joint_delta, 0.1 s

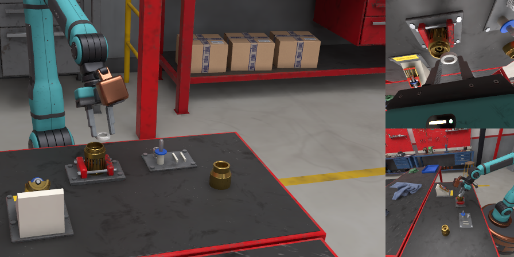R joints 8 -18 123 -1 46 3, 568 -70 128, 48 -8 -87, 17 99 1, 39. Camera 1955 -809 865, -73 54 -42, 57 82 6

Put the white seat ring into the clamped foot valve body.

R528500501512499468496
